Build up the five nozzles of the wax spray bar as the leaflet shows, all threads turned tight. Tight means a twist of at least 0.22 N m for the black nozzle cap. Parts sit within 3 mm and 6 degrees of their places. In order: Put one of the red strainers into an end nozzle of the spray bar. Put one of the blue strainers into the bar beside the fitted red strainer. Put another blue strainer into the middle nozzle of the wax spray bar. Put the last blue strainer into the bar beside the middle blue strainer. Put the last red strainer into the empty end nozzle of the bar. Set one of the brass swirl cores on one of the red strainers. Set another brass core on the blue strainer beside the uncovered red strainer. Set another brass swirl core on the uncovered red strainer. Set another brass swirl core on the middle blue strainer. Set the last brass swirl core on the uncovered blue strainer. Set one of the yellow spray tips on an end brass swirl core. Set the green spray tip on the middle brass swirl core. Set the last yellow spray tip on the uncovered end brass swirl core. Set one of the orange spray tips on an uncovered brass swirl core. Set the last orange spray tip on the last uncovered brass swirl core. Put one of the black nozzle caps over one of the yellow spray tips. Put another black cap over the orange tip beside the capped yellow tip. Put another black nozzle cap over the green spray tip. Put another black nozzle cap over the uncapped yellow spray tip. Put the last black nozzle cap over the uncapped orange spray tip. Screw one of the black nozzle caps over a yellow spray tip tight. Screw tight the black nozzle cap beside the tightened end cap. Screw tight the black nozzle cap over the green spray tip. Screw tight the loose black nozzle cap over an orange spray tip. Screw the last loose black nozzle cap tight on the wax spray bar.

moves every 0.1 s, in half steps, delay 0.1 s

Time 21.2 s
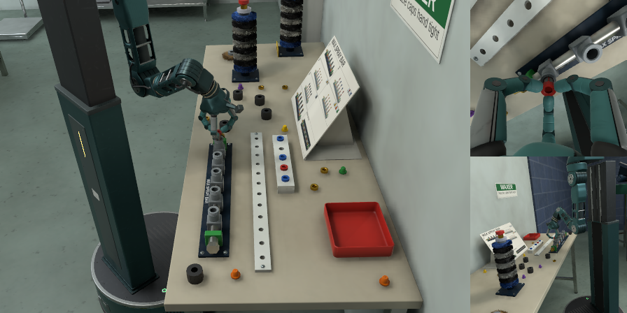C535 R478698557500600500408500461019t500481636i516509636m486508636e420667594

R500512500i493498496
R500512500i493498496
R500512500i493498496
R500512500i493498496
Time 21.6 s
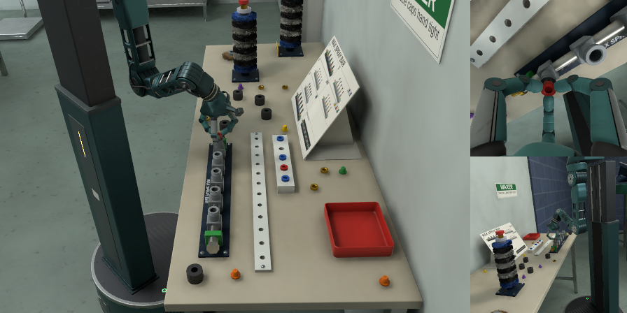C535 R478701557500600500408500461019t500481636i516509636m486508636e419667595

R500512500i493498496m503498498
R500512500i493498496
R498508500i493498496
Ri493498496
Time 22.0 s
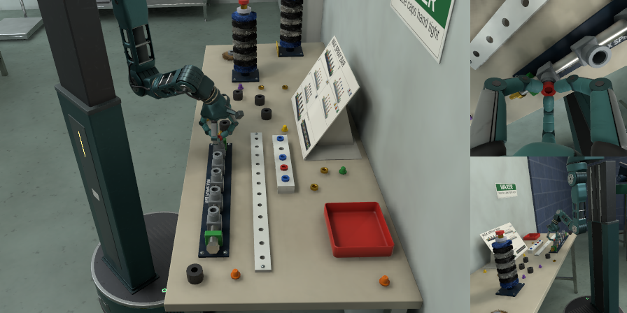C535 R478703557500600500408500461019t500481636i516509636m486508636e419667595

Rt500505497i492498496m504498498
Ri491497495m504497497
Ri492497495
R500502502500502500500t500502499i496499498m502499499
R500502502500506500500t500499500i500500501m500500501
Ri501501500m499501500
